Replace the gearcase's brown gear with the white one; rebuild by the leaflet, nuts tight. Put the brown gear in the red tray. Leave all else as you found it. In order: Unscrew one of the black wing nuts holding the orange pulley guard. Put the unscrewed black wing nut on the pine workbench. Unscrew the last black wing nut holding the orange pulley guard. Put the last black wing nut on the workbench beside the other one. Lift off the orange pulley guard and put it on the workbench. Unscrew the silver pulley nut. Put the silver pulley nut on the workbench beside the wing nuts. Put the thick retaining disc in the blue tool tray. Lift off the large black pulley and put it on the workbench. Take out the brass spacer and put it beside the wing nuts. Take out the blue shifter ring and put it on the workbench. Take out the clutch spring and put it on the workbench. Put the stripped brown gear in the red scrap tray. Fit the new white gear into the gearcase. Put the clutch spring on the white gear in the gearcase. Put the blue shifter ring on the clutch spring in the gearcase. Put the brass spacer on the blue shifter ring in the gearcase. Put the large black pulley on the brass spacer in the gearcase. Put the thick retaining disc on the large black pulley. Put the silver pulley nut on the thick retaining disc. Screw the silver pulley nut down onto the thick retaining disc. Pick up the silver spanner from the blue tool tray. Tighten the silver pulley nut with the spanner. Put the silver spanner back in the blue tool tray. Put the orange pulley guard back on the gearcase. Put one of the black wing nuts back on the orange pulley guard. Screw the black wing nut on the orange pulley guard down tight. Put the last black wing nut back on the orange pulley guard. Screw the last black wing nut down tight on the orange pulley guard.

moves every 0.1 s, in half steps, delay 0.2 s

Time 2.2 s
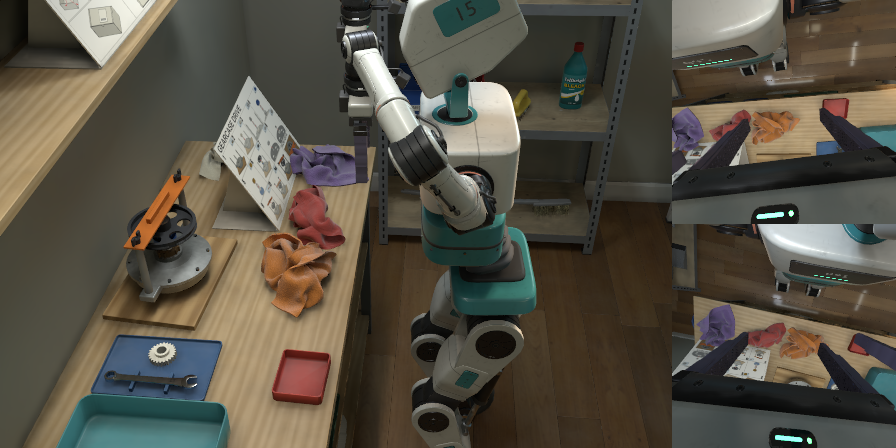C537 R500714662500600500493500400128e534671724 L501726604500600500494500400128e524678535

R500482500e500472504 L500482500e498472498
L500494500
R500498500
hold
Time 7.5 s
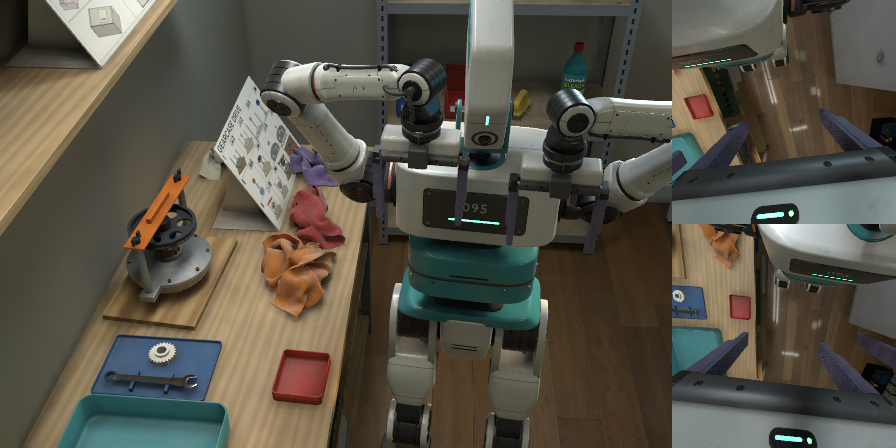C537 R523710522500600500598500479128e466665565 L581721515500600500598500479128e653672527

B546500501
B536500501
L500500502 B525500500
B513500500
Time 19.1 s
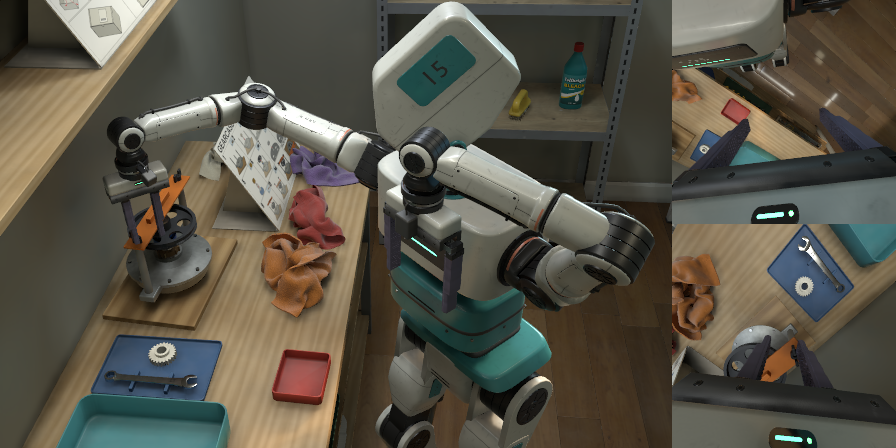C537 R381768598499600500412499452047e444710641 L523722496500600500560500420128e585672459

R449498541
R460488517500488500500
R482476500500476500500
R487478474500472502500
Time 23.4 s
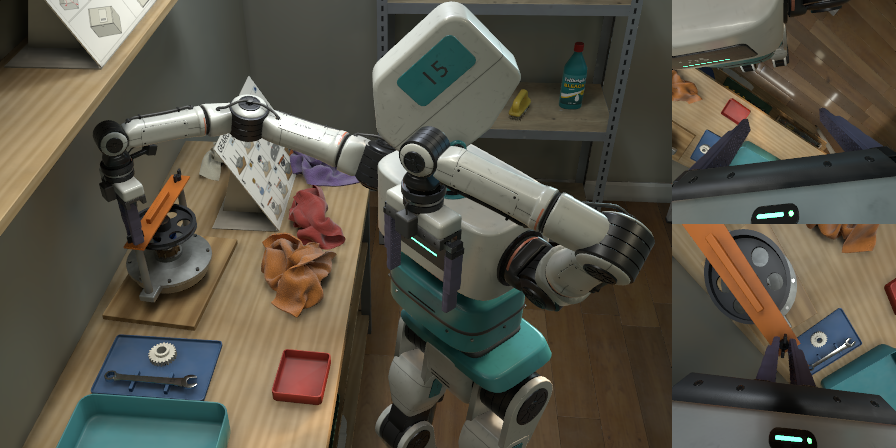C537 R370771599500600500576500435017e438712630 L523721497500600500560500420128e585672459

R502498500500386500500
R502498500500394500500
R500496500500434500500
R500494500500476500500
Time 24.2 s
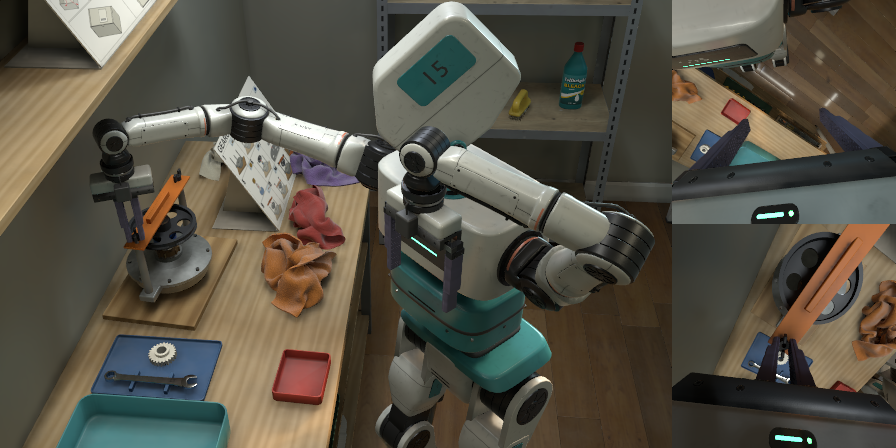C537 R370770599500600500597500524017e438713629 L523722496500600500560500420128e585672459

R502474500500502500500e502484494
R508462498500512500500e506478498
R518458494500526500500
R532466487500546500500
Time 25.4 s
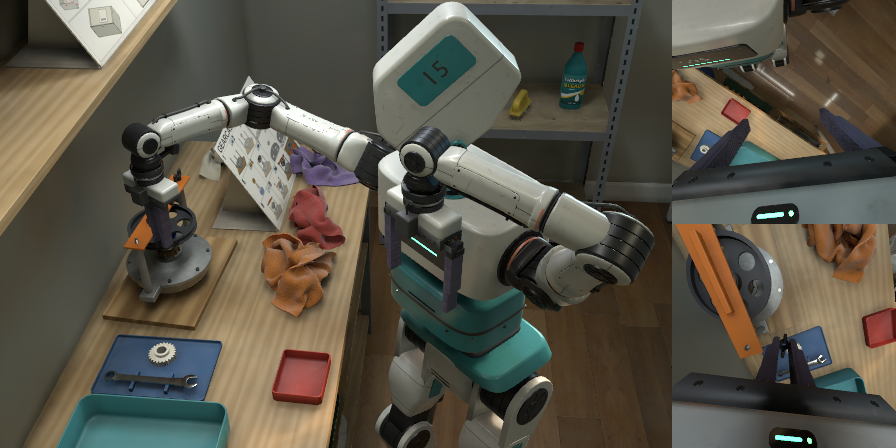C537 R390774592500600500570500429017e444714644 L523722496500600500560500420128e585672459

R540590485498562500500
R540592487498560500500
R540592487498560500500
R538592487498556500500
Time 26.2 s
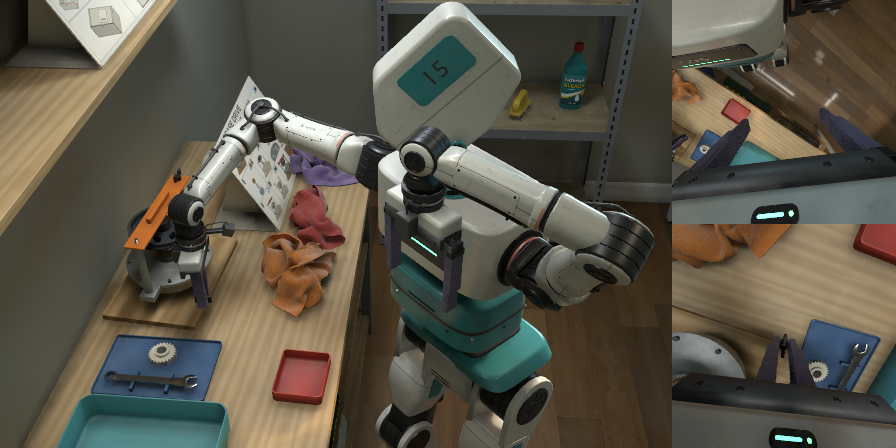C537 R406815586500600501491501400017e444725647 L523721496500600500560500420128e585672459

R510552498498514500500
R504536500
R500524500
R498512500
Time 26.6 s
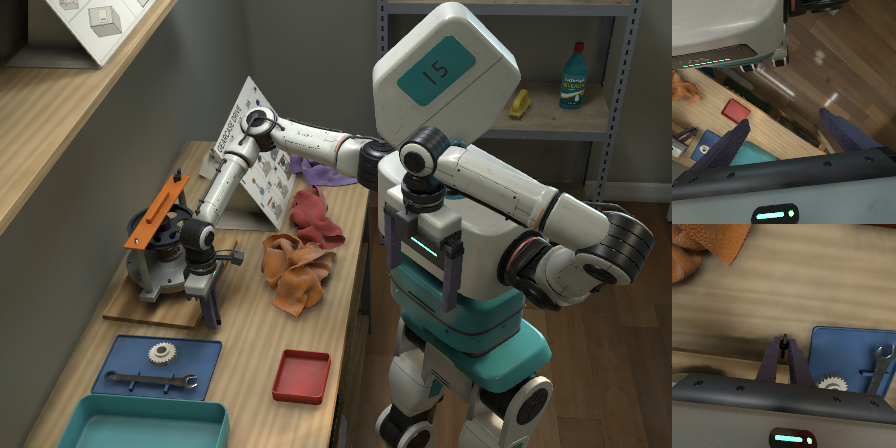C537 R409828586500600500479500402017e443729645 L523721497500600500560500420128e585672459

hold
R500502500
hold
R500502500500500500515
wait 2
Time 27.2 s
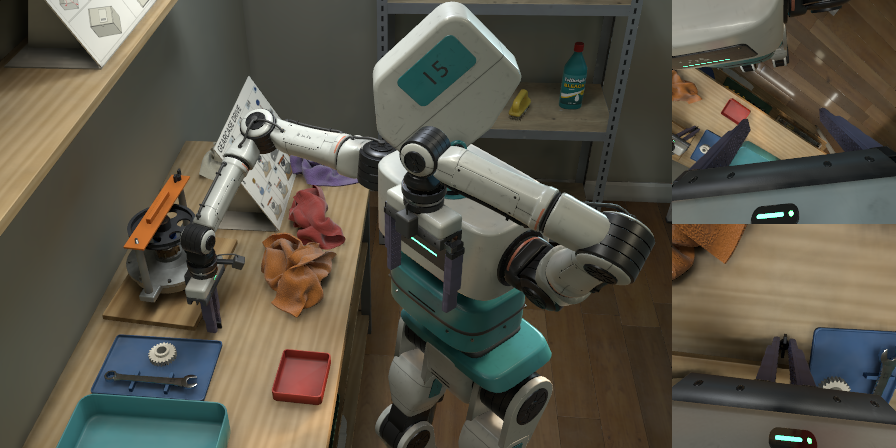C537 R409830586500600499479499402017e443730645 L523722497500600500560500420128e585672459

hold
R500494500
R500474500
R500452502500500500515
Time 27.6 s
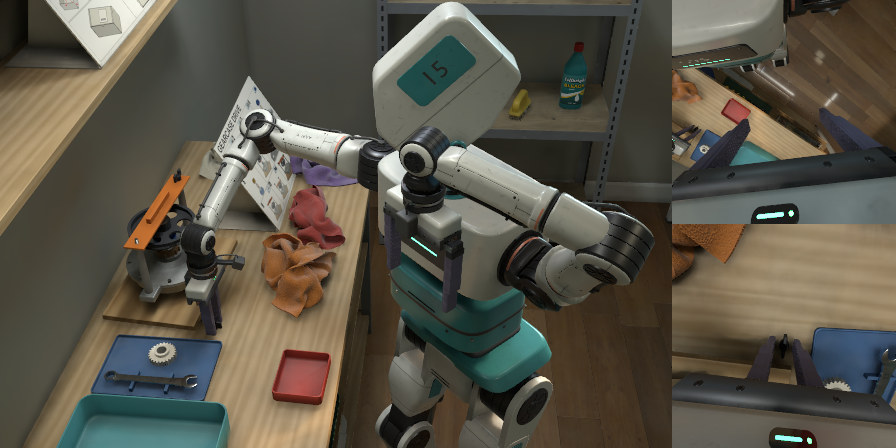C537 R409830586500600499479499402032e443730645 L523722496500600500560500420128e585672459

R496434512500504500500
R490422524500508500500
R485416542500514500500
R483414554502518498500
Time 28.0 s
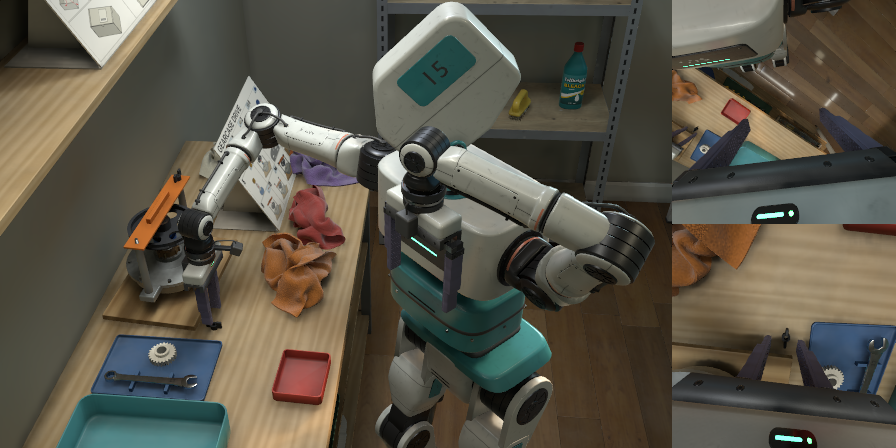C537 R408816588499600499476499403047e446728650 L523722496500600500560500420128e585672459

R481414560502520498500
R481414560502520500500
R481414560502520500500
R479414562500520498500
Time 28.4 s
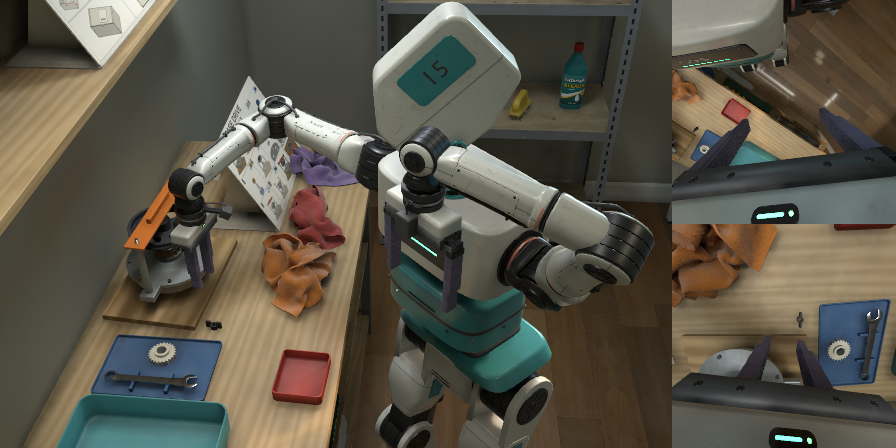C537 R404796601499600499462499407047e453728659 L523722497500600500560500420128e585672459

R479424564500520498500
R477436570502522500500
R474442579502526500500
R472444585502528500500
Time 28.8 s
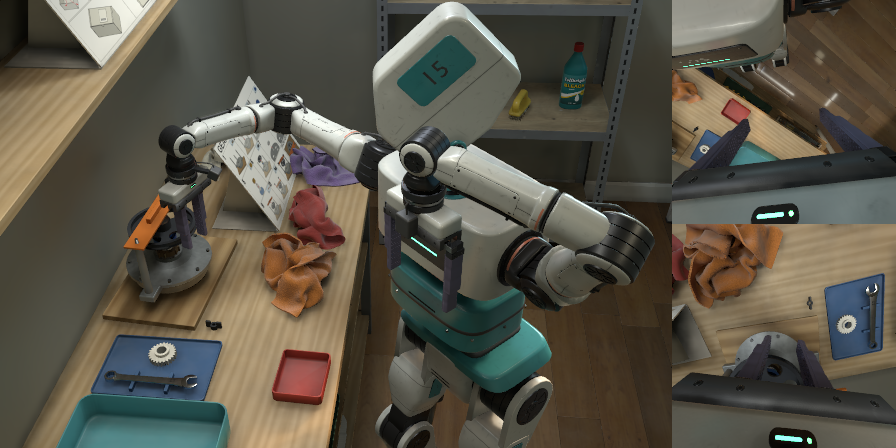C537 R399779615500600499448499415047e457728662 L523722497500600500560500420128e585672459

R472448589502528500500
R470454591502530500500
R468468593502530500500
R468480595502530500500
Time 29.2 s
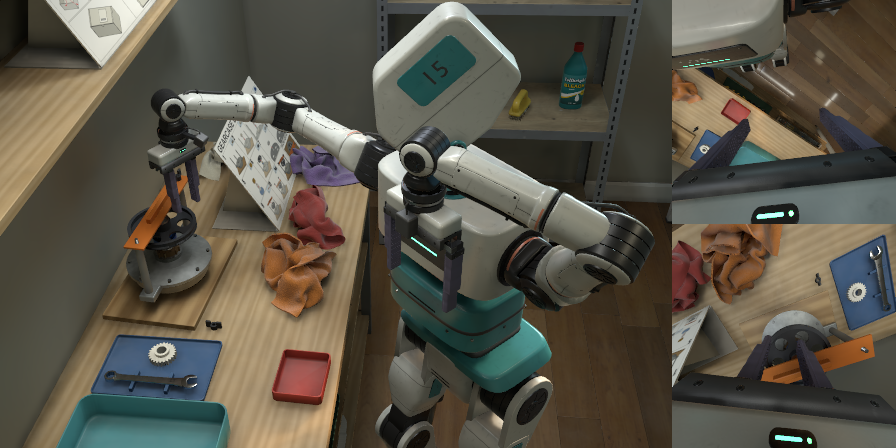C537 R393768635500600499430499428047e458727663 L523722497500600500560500420128e585672459

R468488597504532500500
R468492595504530502500e492482488
R473496575502524502500e492480488
R481498552502518502500
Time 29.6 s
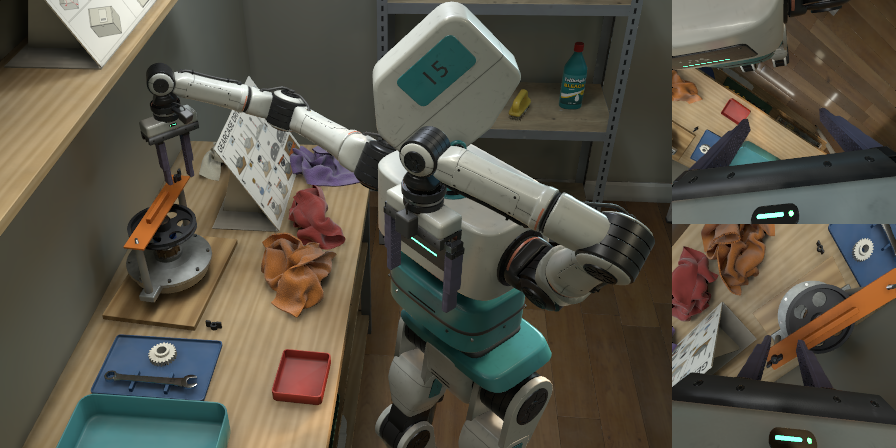C537 R386764656500600499416500446047e456725661 L523721497500600500560500420128e585672459

R489500526
hold
R498500502
R500500502502500500500
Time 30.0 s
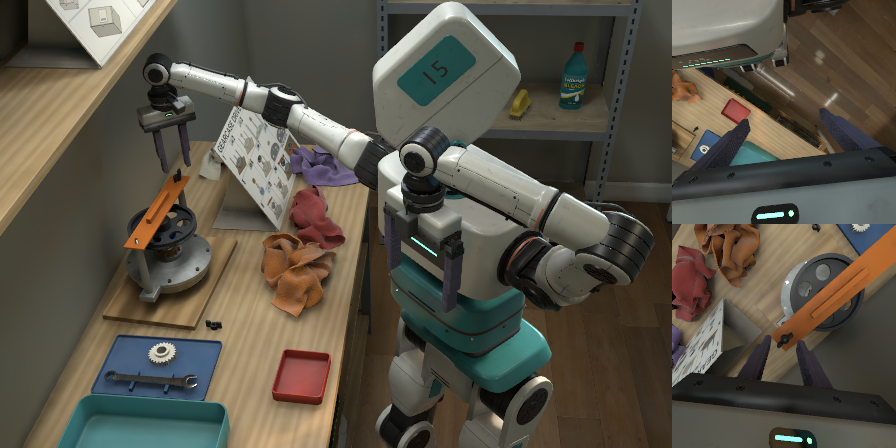C537 R384764662500600499412499453047e455723660 L523721496500600500560500420128e585672459

hold
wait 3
R498500498
hold
hold
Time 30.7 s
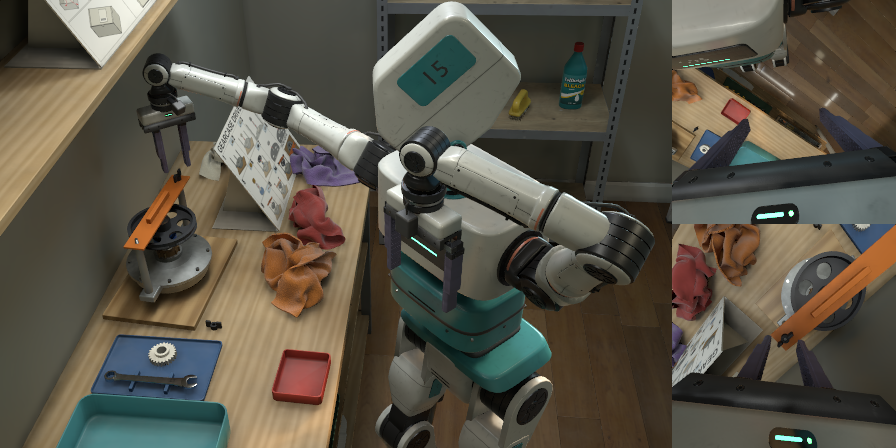C537 R384764663500600500412500453047e454723660 L523721497500600500560500420128e585672459

hold
R500508514
R499518528
R499522526
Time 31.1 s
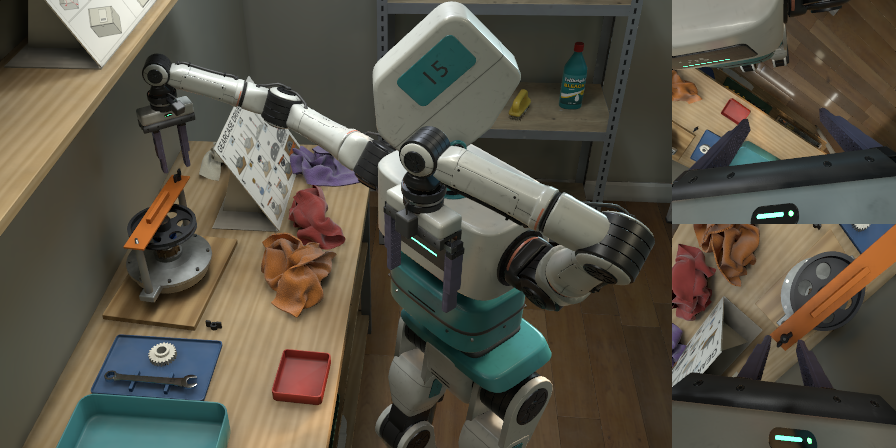C537 R384765664500600500412500453047e454723660 L523722496500600500560500420128e585672459

R502520512
R516512478
R529502449
R547498463
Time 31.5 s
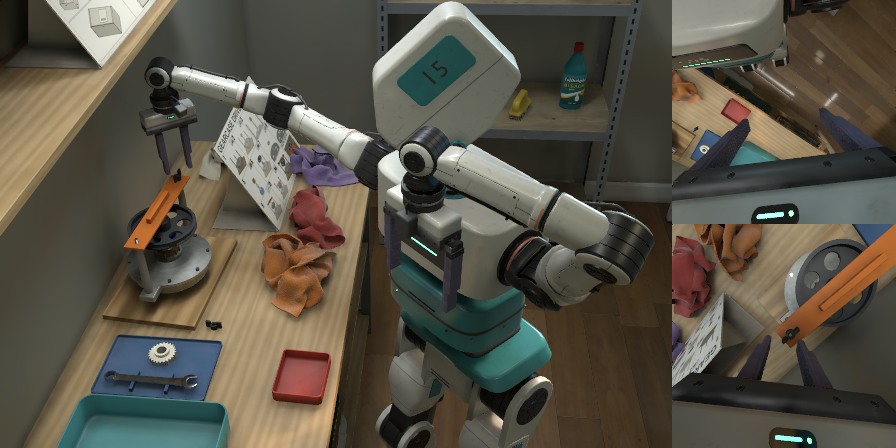C537 R385769665500600500412500453047e456725662 L523721497500600500560500420128e585672459

R558498493
R543500531
R517500558
R481500560
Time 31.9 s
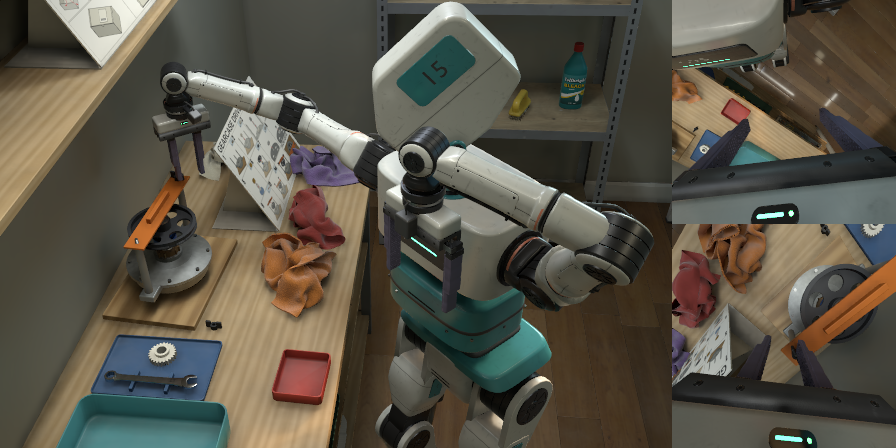C537 R394769663499600500412499453047e463732668 L523722496500600500560500420128e585672459

R453500545
R444500503
R453500465
R485498442
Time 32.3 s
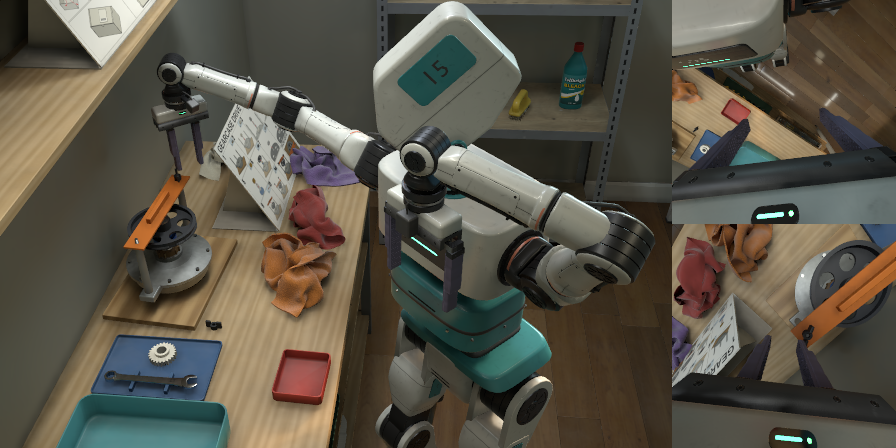C537 R388769671501600499412500453046e457726663 L523721497500600500560500420128e585672459

R519498436
R547498459
R558498497
R541500535
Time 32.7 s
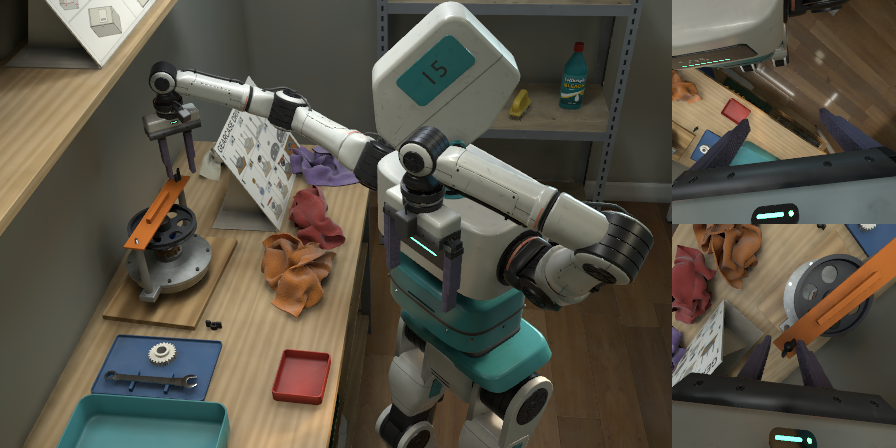C537 R390768660500600501412500453047e460729665 L523722496500600500560500420128e585672459

R515500560
R479500560
R451502543
R444502499
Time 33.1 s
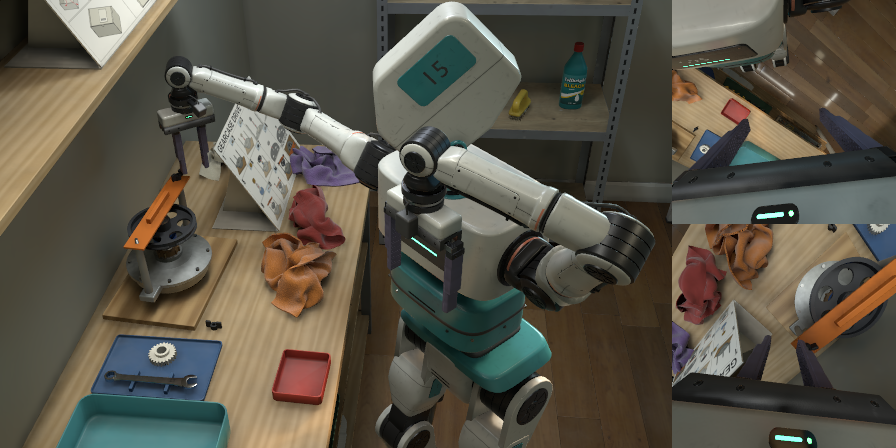C537 R393768670500600499412499453047e462730667 L523721496500600500560500420128e585672459

R457500461
R489498440
R523498438
R549498465
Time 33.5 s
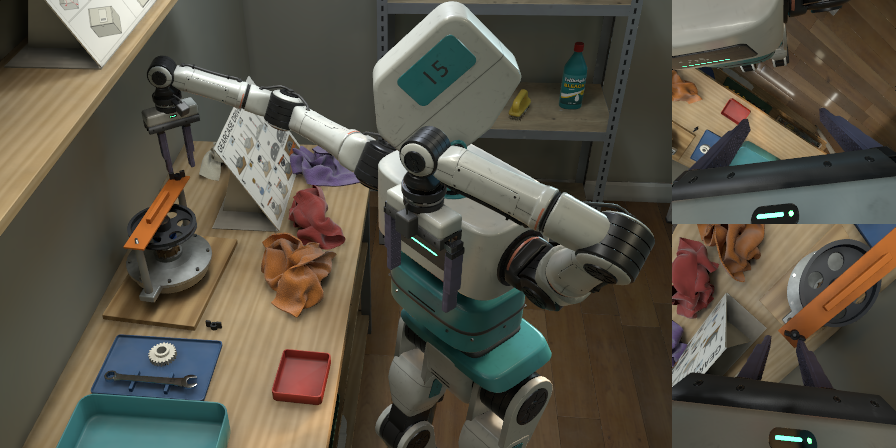C537 R385768665500600500412500453047e456726662 L523722497500600500560500420128e585672459

R558498501
R539500539
R509500562
R475502558
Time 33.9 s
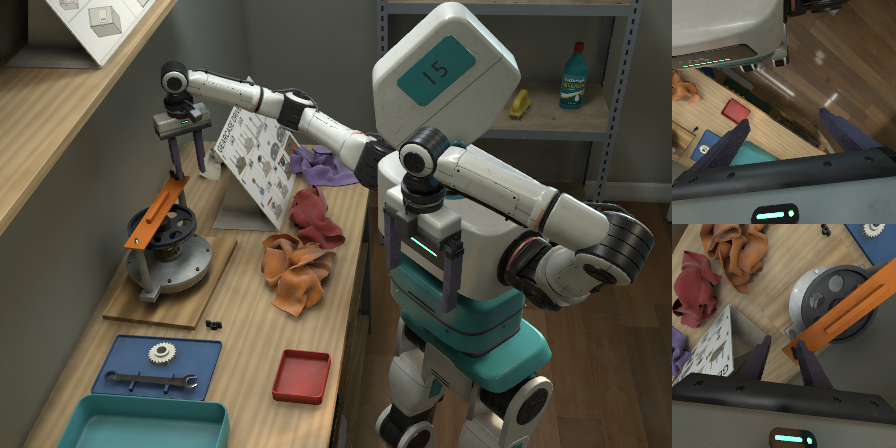C537 R395768663499600500412499453047e464731668 L523722496500600500560500420128e585672459

R449502537
R446500495
R459498459
R491498440
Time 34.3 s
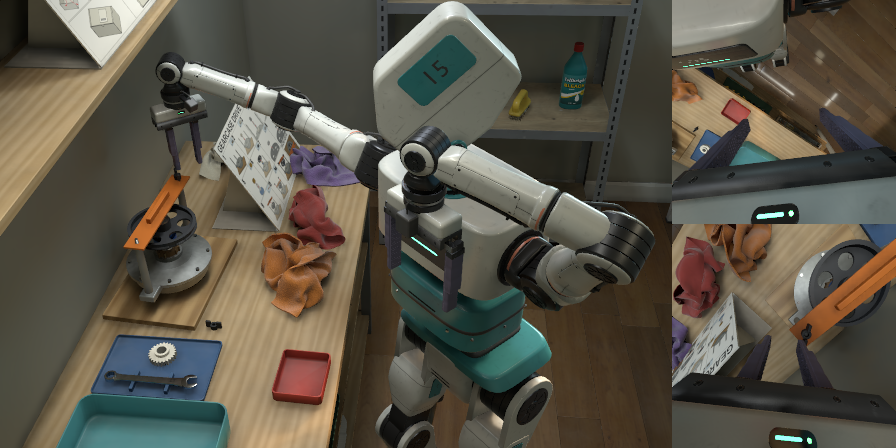C537 R387768671501600499412500453046e457726662 L523721497500600500560500420128e585672459

R525500437
R551500465
R556498505
R537498541
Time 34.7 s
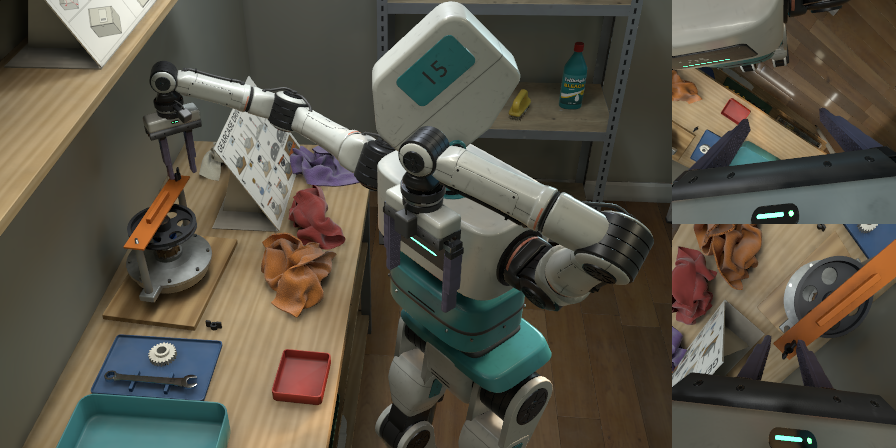C537 R390768660499600501412500453047e460729666 L523722496500600500560500420128e585672459

R507500562
R473502557
R449500539
R458486517502488500500
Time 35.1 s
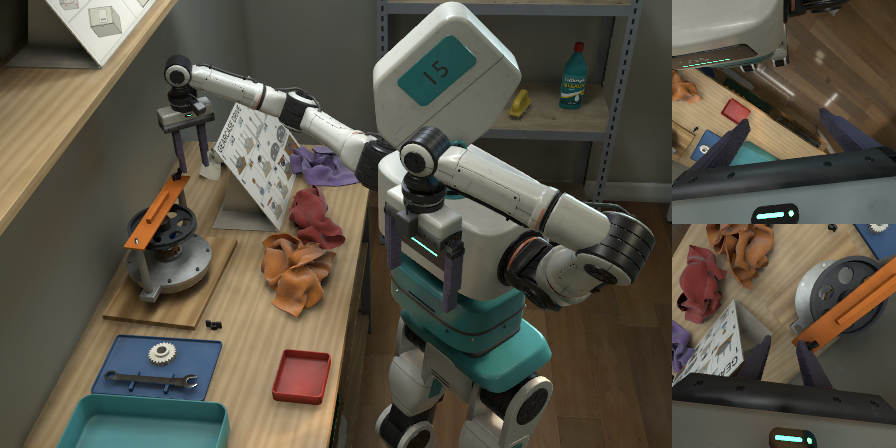C537 R393768670500600499412499453047e462729667 L523721496500600500560500420128e585672459

R482474500504474502500
R488478476502470502500
R483490456502470502500
R481498452500470500500
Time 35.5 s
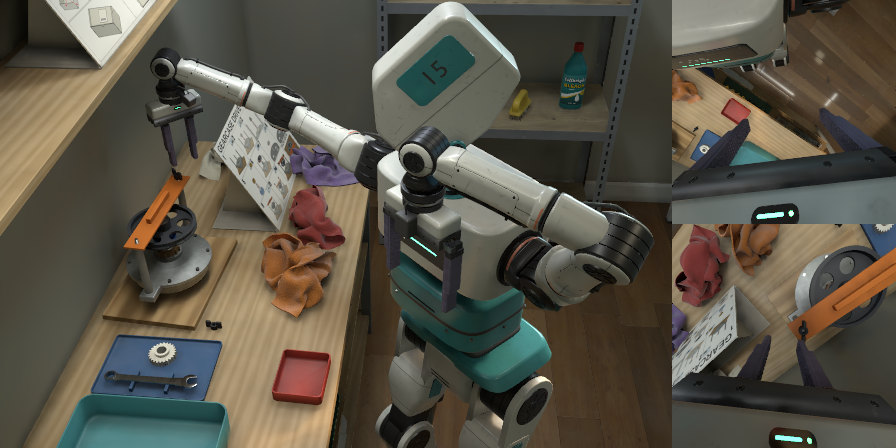C537 R387764670500600499420500440047e455725661 L523721497500600500560500420128e585672459

R485500460500472500500
R494500478500482500500
R498500494
hold
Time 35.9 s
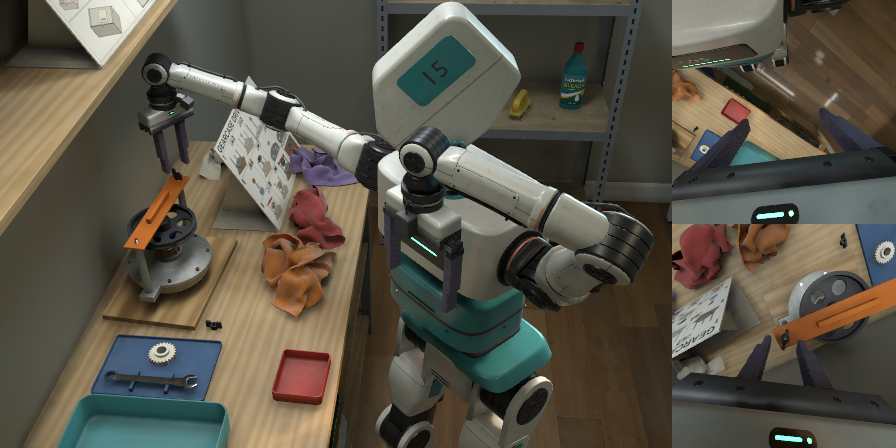C537 R384764662500600500433500426047e453724659 L523722496500600500560500420128e585672459

hold
R500502500500508500500
R500508502500514500500
R500520502500512502500
R500528500500510502500
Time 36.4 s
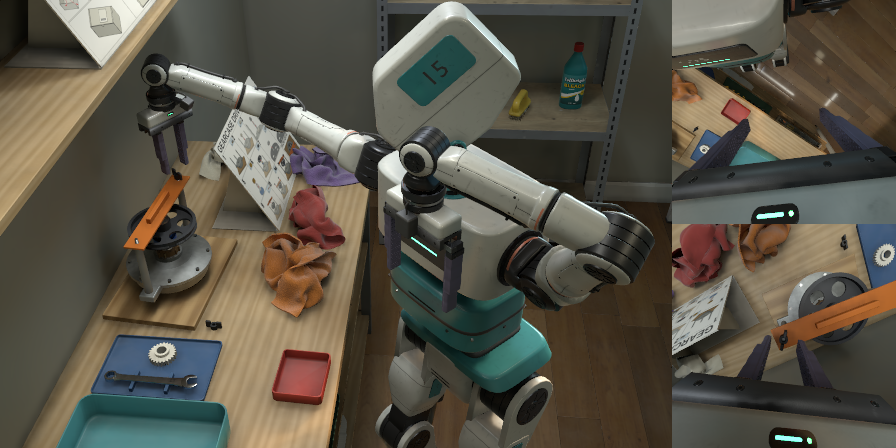C537 R384764662500600500430500428047e453725659 L523722496500600500560500420128e585672459

R500528500
R500524500
R500514500
hold
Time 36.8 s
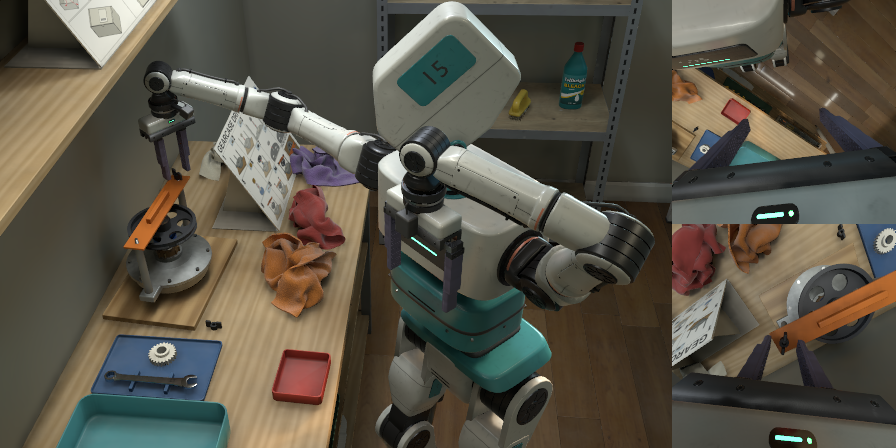C537 R383770662499600500426500432047e455727661 L523721497500600500560500420128e585672459

hold
R500500500498500500465
hold
hold
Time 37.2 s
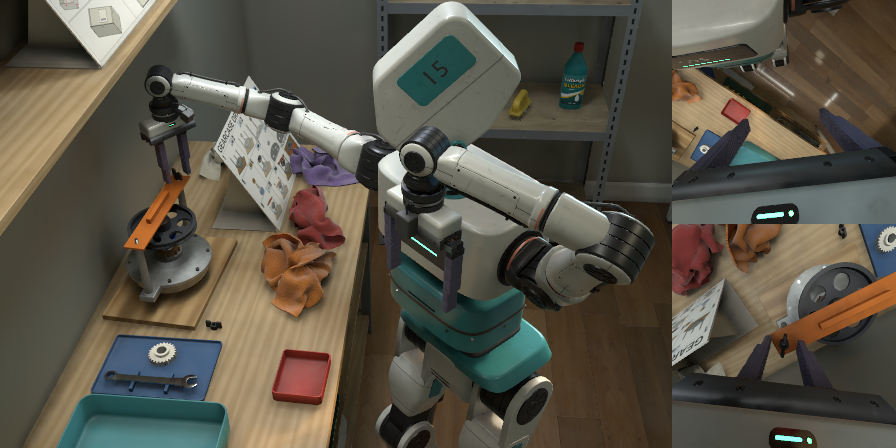C537 R384771662499600500426499432047e455727661 L523722496500600500560500420128e585672459

hold
hold
hold
hold
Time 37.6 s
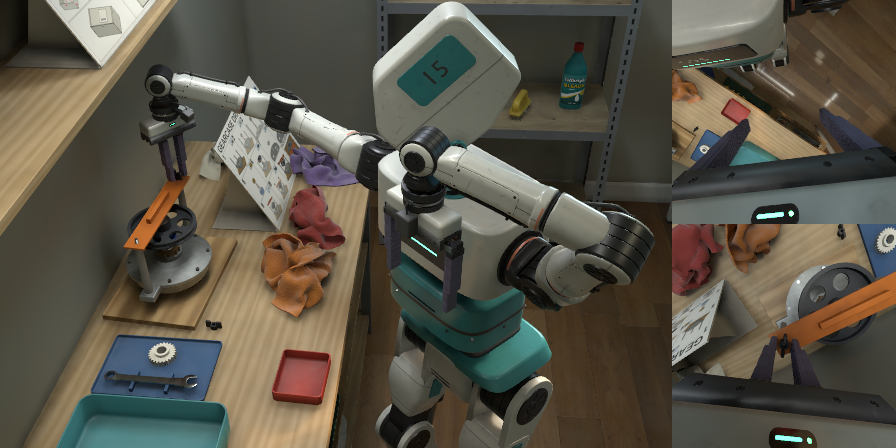C537 R384771662499600499426499432017e455727661 L523722496500600500560500420128e585672459

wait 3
R500500500502452500500
R500500500502402500500
R500500500500386500500
R500500500500386500500
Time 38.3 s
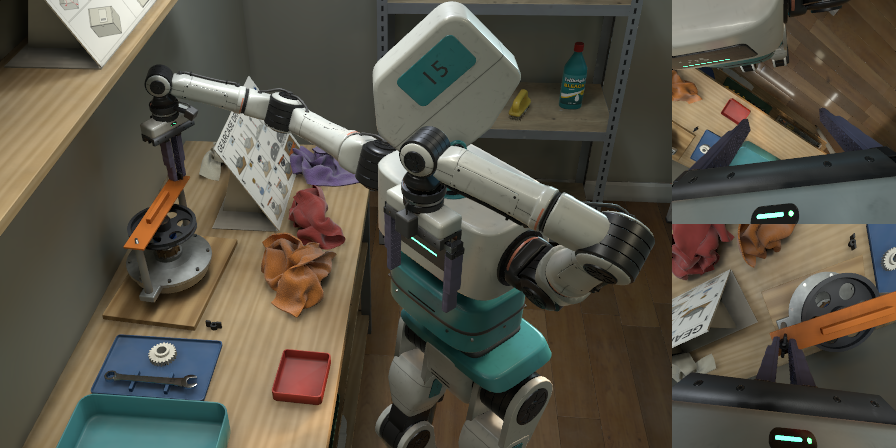C537 R384771662499600500455499411017e455727661 L523721497500600500560500420128e585672459

R500500500500384500500
R500500500500384500500
R500500500502384500500
R500500500502384500500
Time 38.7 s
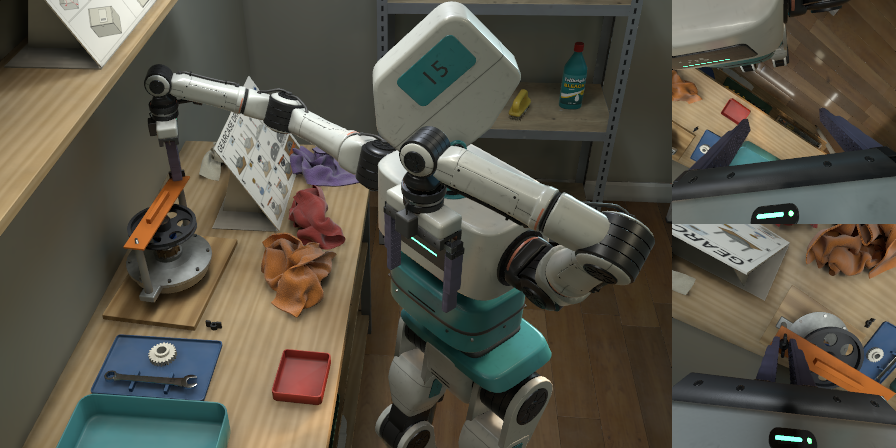C537 R384771662500600499540499408017e455727661 L523721496500600500560500420128e585672459

R500500500500384500500
R500500500500384500500
R500500500500386500500
R500498500500394500500
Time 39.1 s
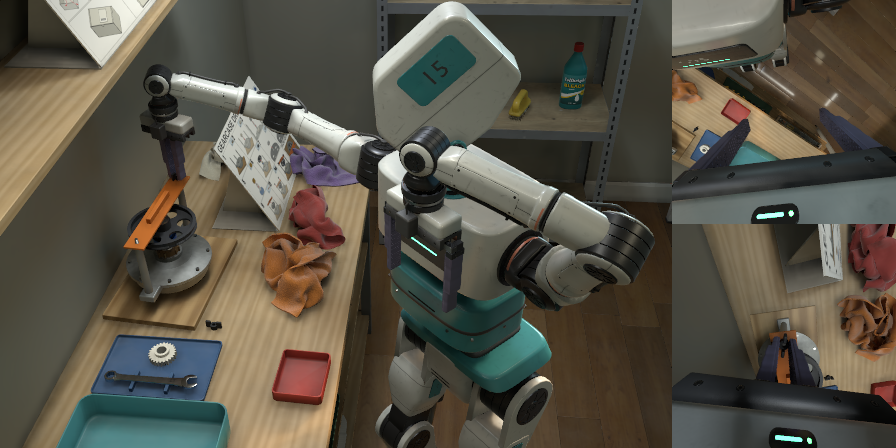C537 R384771662500600500596499473017e455727660 L523722496500600500560500420128e585672459

R500496500500432500500
R500494500
R500494500
hold
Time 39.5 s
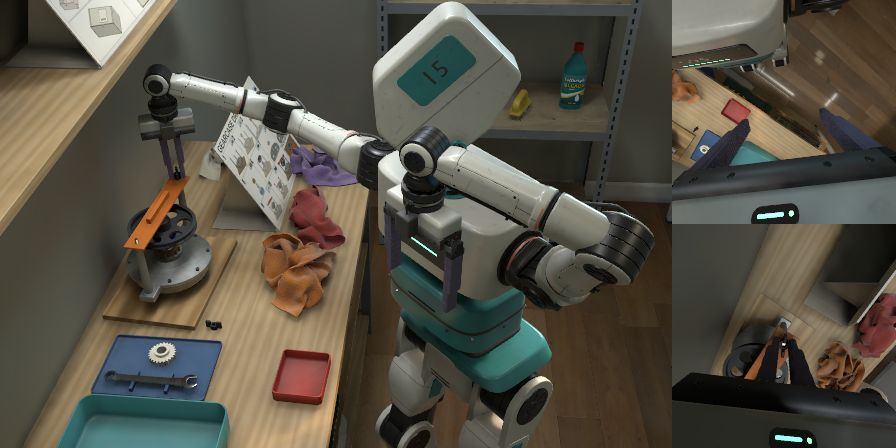C537 R384770662501600500597499524017e454727660 L523722496500600500560500420128e585672459

hold
hold
R500488500
R500474498
R504464490500508500500
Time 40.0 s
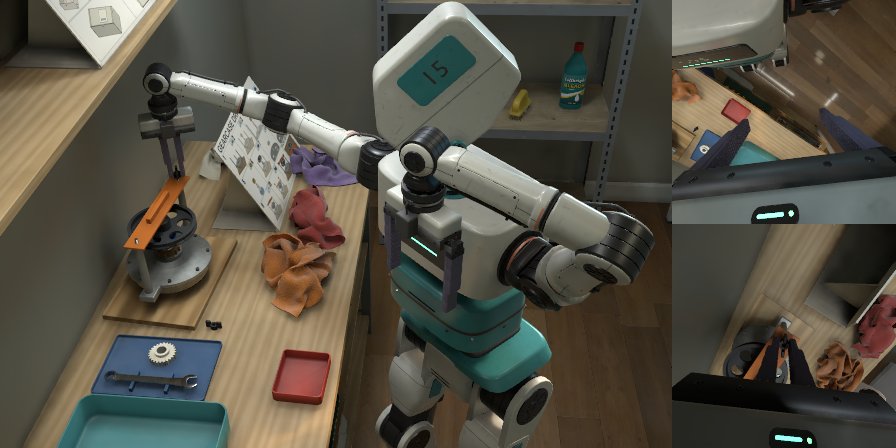C537 R384770662501600500597499524017e454727660 L523722497500600500560500420128e585672459

R508458482500516500500e502486496
R517466464502532500500e510484508 Le500498498
R525484444500550500500e518494516
R533512429498566500500e522512520
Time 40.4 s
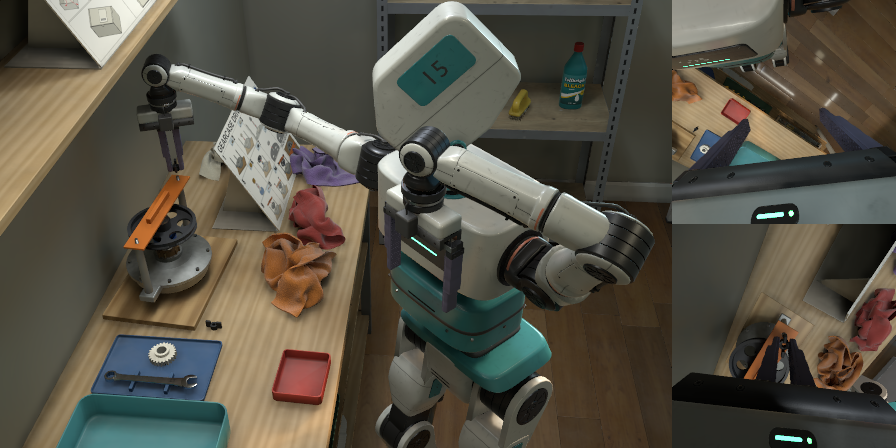C537 R385761659500600500599500515017e454724660 L523721497500600500560500420128e585672458

R536536419498574498500
R540548415498578498500
R540550413498578498500
R540550411496578498500
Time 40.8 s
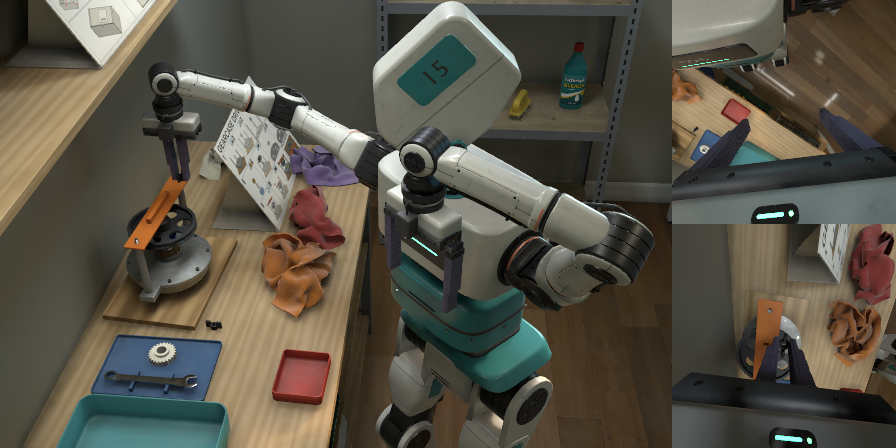C537 R392765643500600501594501465017e459728664 L523722497500600500560500420128e585672458

R540550411496580500500
R538550413498580500500
R538550415498578498500
R533558427496564498500
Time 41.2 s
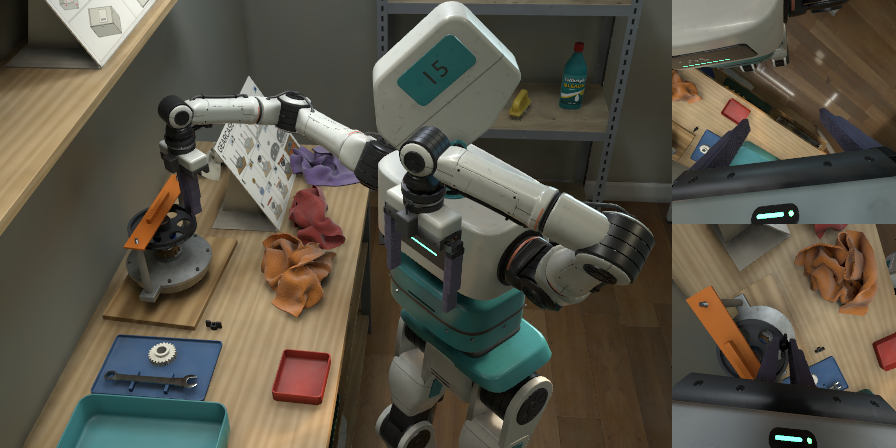C537 R401776624499600501557501418017e460730665 L523721497500600500560500420128e585672459

R525568446496550500500
R521580456498540500500
R519592460498536500500
R517598460498536500500
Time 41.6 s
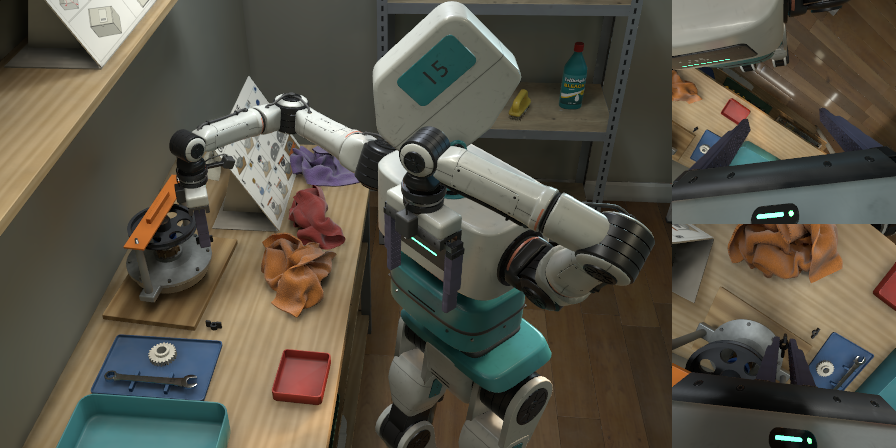C537 R407790610500600500515500401017e458730664 L523721497500600500560500420128e585672459

R515598462498536500500
R515594466498532500500e478494478 Le500500502
R513590472498526500500e476494478
R506576482498516502500e478502478
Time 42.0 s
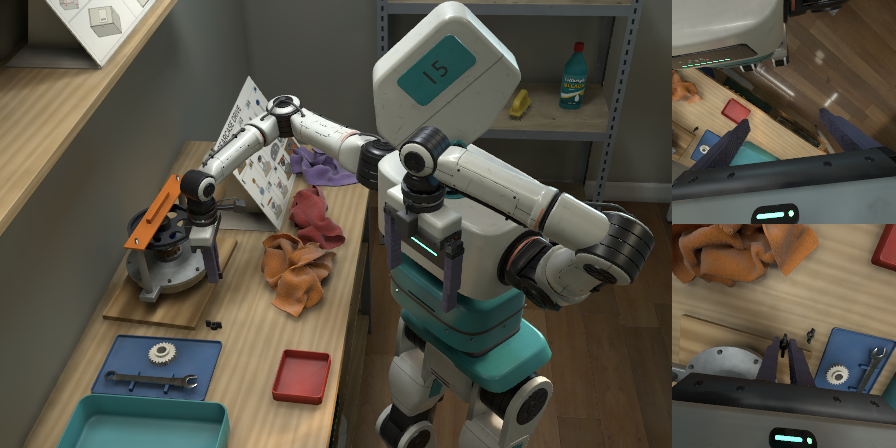C537 R411811601501600500488500401017e454730660 L523722496500600500560500420128e585672459

R504564494e486508484
R500544500
R500530502500500500500
R500516500
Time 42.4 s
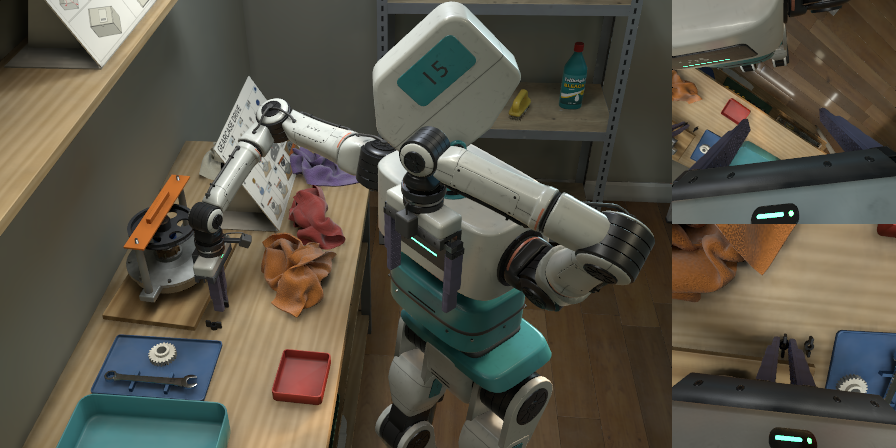C537 R412827598500600500479500402017e450730656 L523722496500600500560500420128e585672459

hold
hold
R500502500
R500502500500500500515
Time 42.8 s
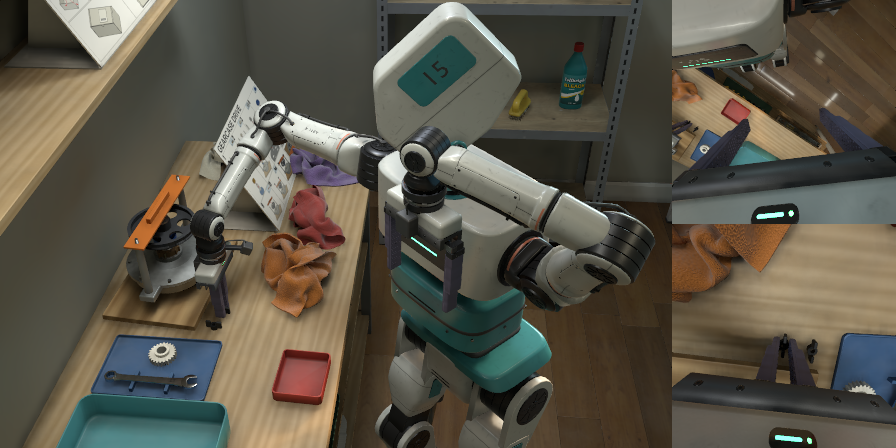C537 R412829598500600500479500402017e450730655 L523722497500600500560500420128e585672459

hold
hold
hold
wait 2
R500498500
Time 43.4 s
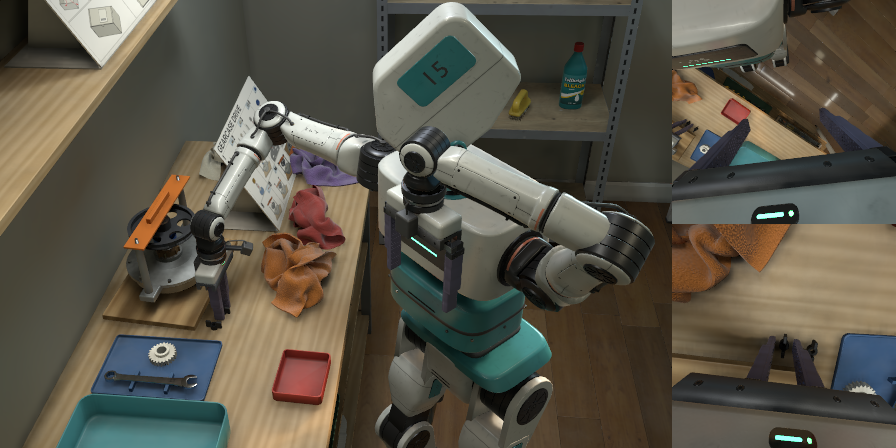C537 R412830598500600500479500402032e450730655 L523722496500600500560500420128e585672459

R500482500
R500460500500500500494
R496436504500496500500
R492418506500490500500
R486410512500482500500
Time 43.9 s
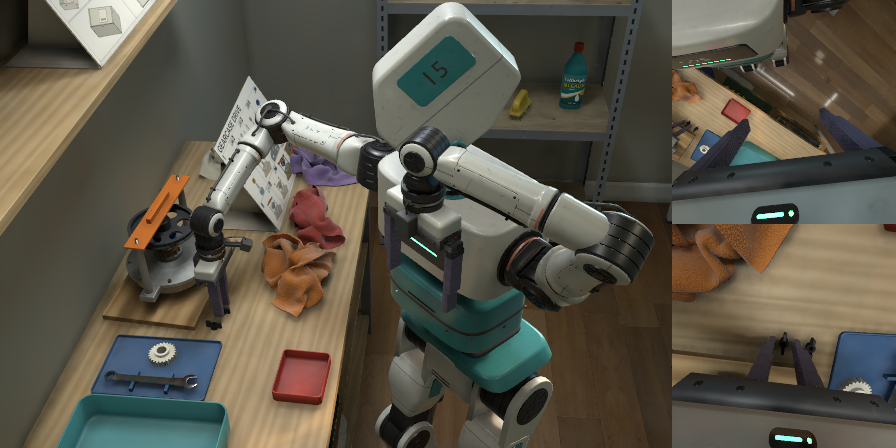C537 R412824598500600500479500402032e452730658 L523721496500600500560500420128e585672459

R480406518502474498500
R478404520502470498500
R476404522500470500500
R476408522500470500500
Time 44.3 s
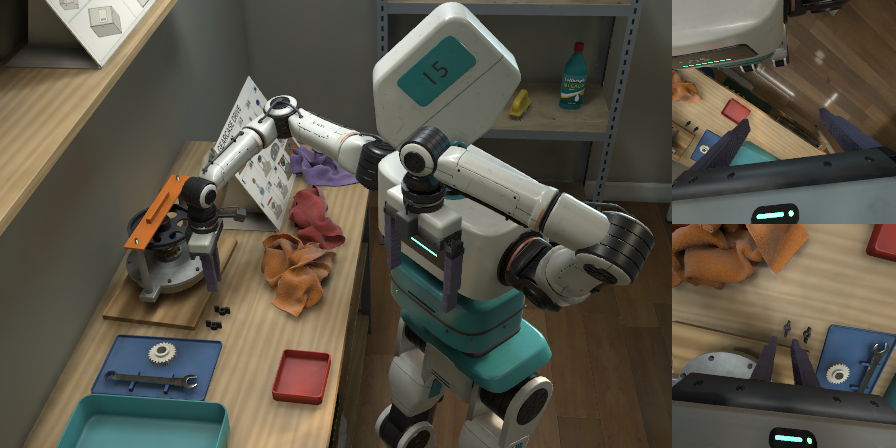C537 R409803601500600500495500400026e455729661 L523721497500600500560500420128e585672459

R476414522502470500500
R469428527502462500500
R461440535502450500500
R457446541502444500500
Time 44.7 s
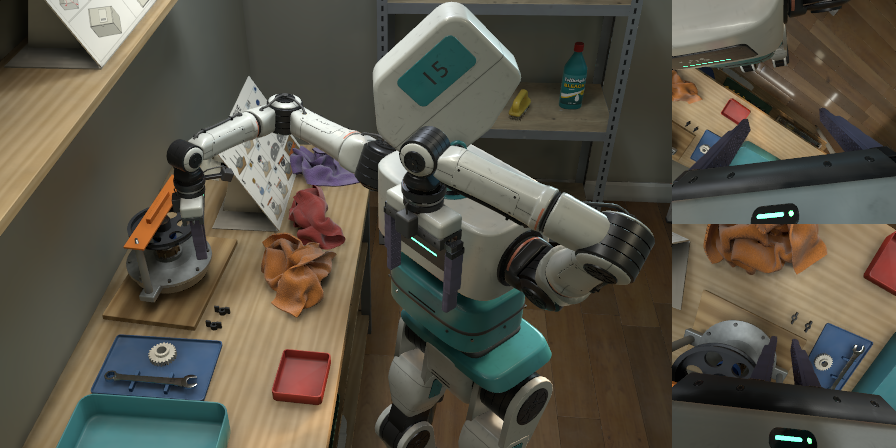C537 R403783606499600499518499402026e455727660 L523722497500600500560500420128e585672459

R455446541502442500500e490474484
R455450541500442500500e486474482
R455456541500442500500
R455474543502442502500
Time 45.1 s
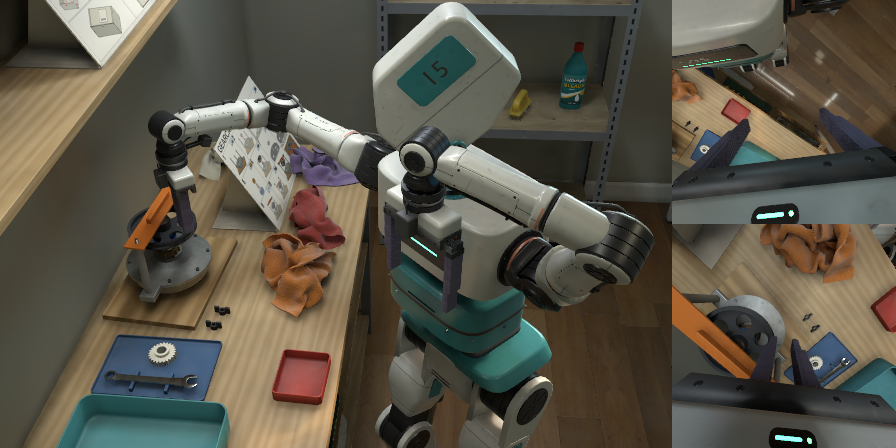C537 R394771615500600499557499418026e452723657 L523721497500600500560500420128e585672459

R453488541502442502500
R455498541502442502500
R457500539502444502500
R465500533502456502500
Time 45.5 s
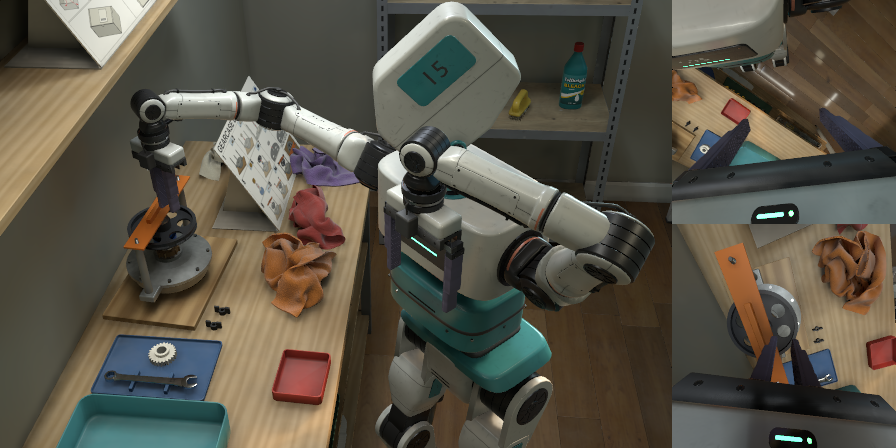C537 R384766624501600499587499451026e449720653 L523722497500600500560500420128e585672459

R474500523502470502500
R486500512500484502500
R496500502500494502500
R500500500
